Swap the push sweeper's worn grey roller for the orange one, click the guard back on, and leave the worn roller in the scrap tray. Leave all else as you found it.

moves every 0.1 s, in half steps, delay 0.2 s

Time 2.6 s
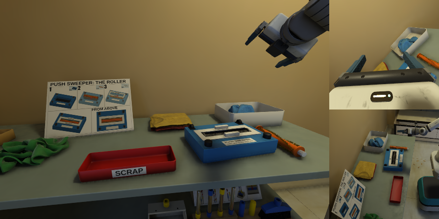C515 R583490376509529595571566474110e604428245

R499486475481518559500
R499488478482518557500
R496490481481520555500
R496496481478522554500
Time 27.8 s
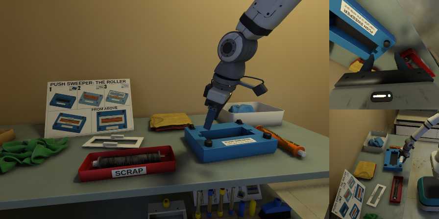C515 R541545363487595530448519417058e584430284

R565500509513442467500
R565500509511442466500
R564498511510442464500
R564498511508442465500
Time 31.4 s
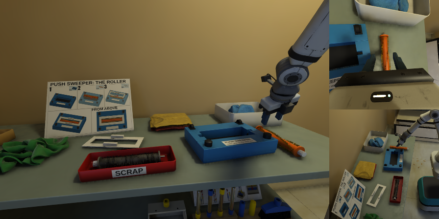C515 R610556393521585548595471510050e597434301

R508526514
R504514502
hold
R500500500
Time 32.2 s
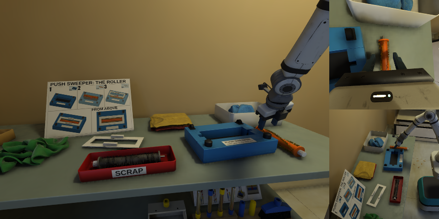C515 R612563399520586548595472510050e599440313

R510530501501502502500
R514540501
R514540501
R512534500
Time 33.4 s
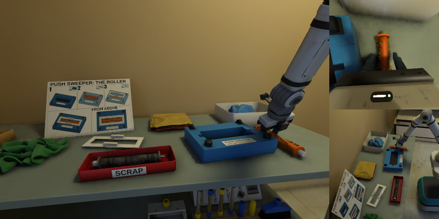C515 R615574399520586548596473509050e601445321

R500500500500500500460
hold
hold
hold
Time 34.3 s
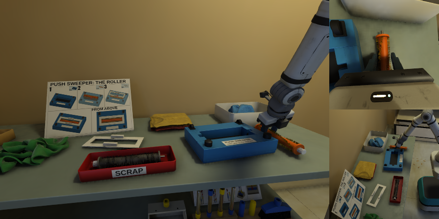C515 R614570399520586548596473510039e600444318

R475420496500504500500
R467422496499510503500
R462428494500518504500
R462450494502528503500
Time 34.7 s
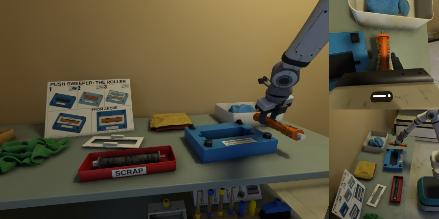C515 R610555398520585548596473508039e598437307

R465472492505534504500
R468488493506538506500
R470496492504538507500
R471500494504538507500
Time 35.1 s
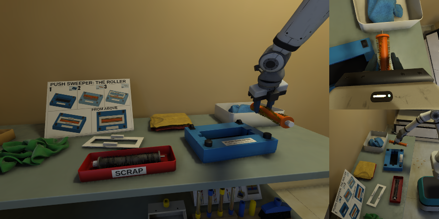C515 R602544397526585545596475491039e594434300

R471500494503538505500
R471498494505538504500
R472500491506538506500
R472500491504538507500
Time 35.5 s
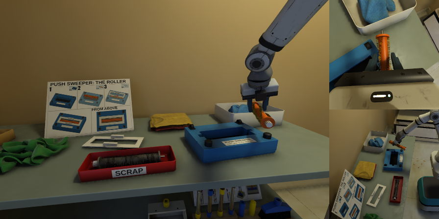C515 R596544396534585540591481465039e590435302

R472500491504540507500
R470500492504540507500
R470500492504538507500
R470500492504538507500
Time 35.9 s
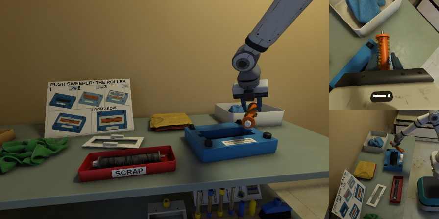C515 R590544394540586533579486440039e586436304

R470500492506538506500
R470500492506538506500
R467500491504538507500
R467500491504538507500
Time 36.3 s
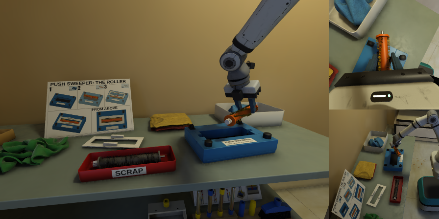C515 R584544393544587524560492421039e583438307

R467502491503538505500
R467516491503538505500
R470534492504534507500
R480554493503524505500
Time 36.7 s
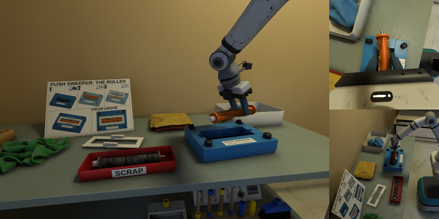C515 R578544391545588515537497407039e579441310

R490562494501512502500
R496554498
R500538500
R500518500
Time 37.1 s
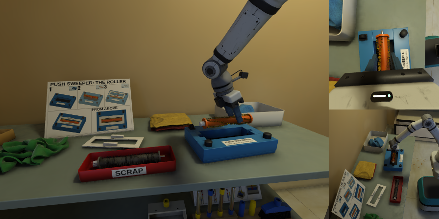C515 R573554390545589508520499402039e575445316

hold
hold
hold
hold
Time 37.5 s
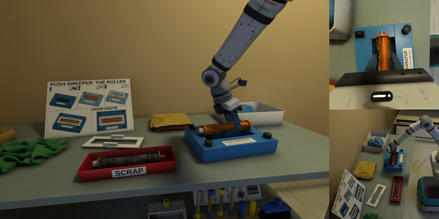C515 R573559390545589508520499402039e574447319

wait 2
R502500499501500502500
R503502501503502501500
R504504502
R501508502
R500510500
R500510500
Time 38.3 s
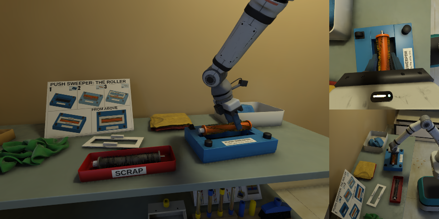C515 R573559390545589509519500402039e574447319

R500510500
R502512499
R501512497
R500512500
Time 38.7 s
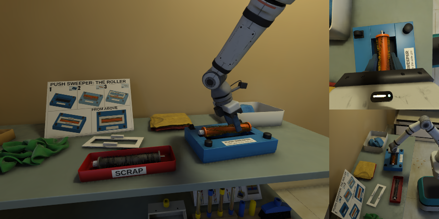C515 R573561390545589509519501402039e574448320

R500512500
R500512500
R499510498
R499510498
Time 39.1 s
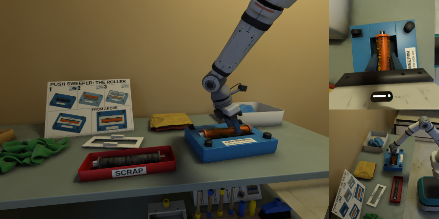C515 R574564390545589509519500402039e573449321

R500512500
R500512500
R500510500
hold
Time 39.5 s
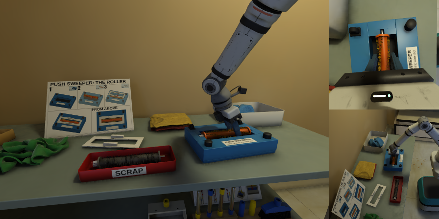C515 R573567390545589509519500402039e573450322

hold
hold
R500502500500500500510
hold
hold
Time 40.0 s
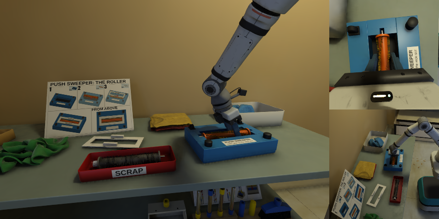C515 R573568390544589509519500402039e573451323

hold
hold
hold
R500480500
R500458500
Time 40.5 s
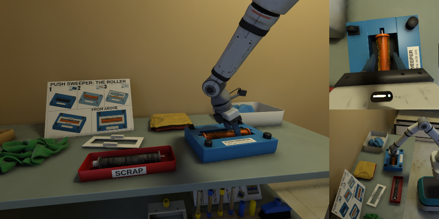C515 R573568390544589509519500402049e573451323

R497432499501502502500
R490422499503508505505
R467428503512522514500
R442446503521538525510
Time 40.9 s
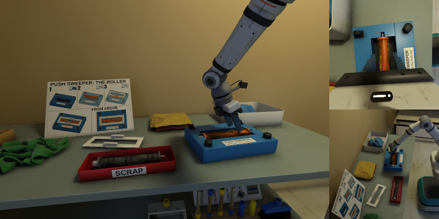C515 R573559390544589509518501402049e574448319

R427472505527548531500
R422490506528552532504
R421500507526554533500
R419502508524554534505
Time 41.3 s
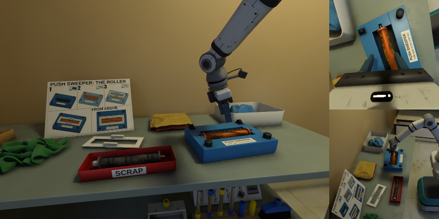C515 R561549391531594513490517402063e575443313

R421500507521556536500
R420500505518556536505
R420500505514556536500
R418502506511556535505
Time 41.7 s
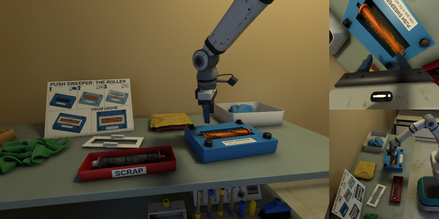C515 R545549392514597520449525418072e573443311

R418500506508558537500
R419500503505558536505
R419498503502558536500
R419498503498558536505
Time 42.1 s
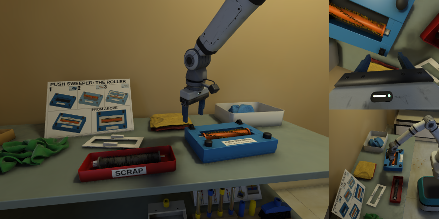C515 R528550393499597525416513447082e569444311

R417498504495558535500
R419500503492558535504
R417500504490556536500
R419500503486556536503
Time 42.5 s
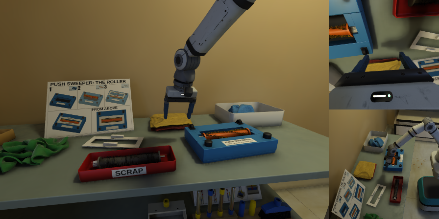C515 R512549394486595526402489486092e565446312

R419498503482558533500
R418498501481558532500
R418498501479556531500
R418498501475556528503
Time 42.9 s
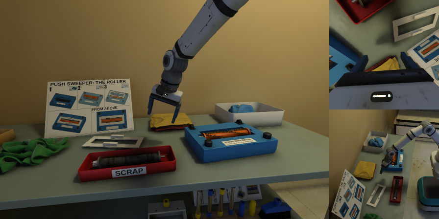C515 R495549395474593525410467528095e560450314

R419498503472556528500
R418500501469556527500
R419500500468554525500
R419500500466554522500
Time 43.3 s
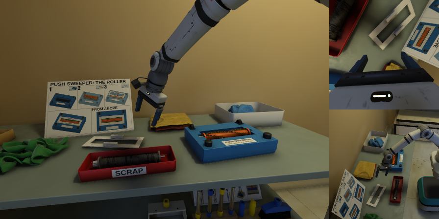C515 R478549395465591521436460566098e553456318

R419500500463554519500
R421498499463554519500
R422500501462552518500
R426502499461548516500
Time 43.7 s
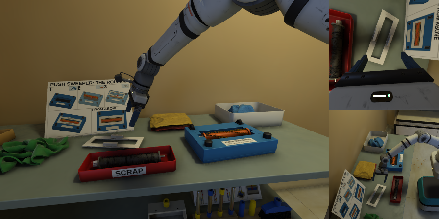C515 R462549396458590513472474592098e546465322

R437522499469540514500
R456538500478530510500
R477542500488516507500
R489532502495506503500
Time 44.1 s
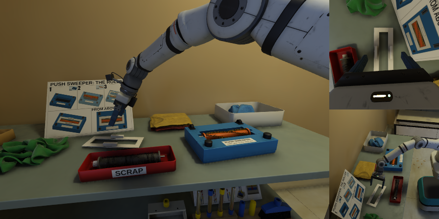C515 R448552396452587506505496600098e538477326

R498518501
hold
hold
hold
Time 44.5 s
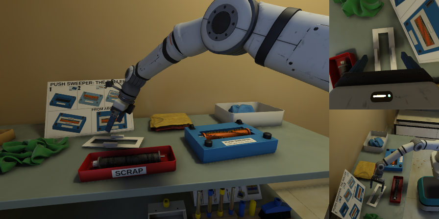C515 R446557396450587505510500600098e536482328

R489510502
R480524502
R475544501
R478554501
R487554501
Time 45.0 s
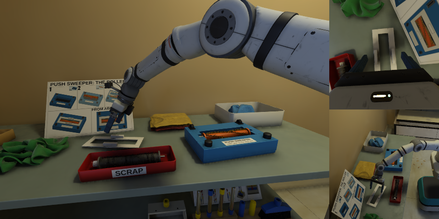C515 R444560396450587505509500600098e535485328

R494546501
R500534500
R500526500
R500514500
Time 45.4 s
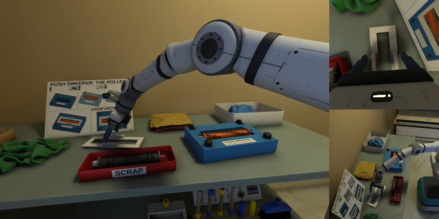C515 R441570396450587505509500600098e532492330

hold
R502500499500502500500
R502500499500502500460
R500500500500500500460
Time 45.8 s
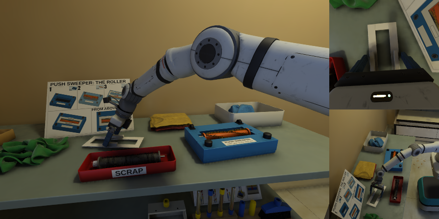C515 R441574396450587505509500600098e531494330

R500498500500500500460
R500498500500500500460
R500498500500500500490
R500500500500500500490
